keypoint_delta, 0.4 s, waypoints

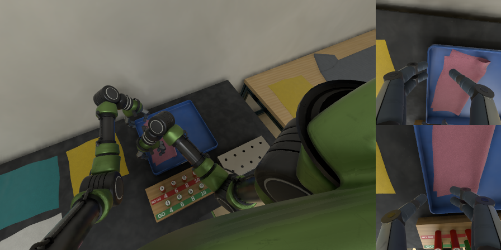R -158 749 283, -1 100 -1, 90 2 43, 45, tips 0 -32 145, 12 31 147, -12 31 147. L -247 753 457, 2 100 -2, 90 0 43, 41, tips 0 30 145, 12 -28 147, -12 -28 147. Base. Camera 821, 0 86 50, 100 0 0

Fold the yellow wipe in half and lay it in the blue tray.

R490499496499501500507499505t500500500i500500500m500500500 L498496497500500507492499503t500502500i500498500m500498500
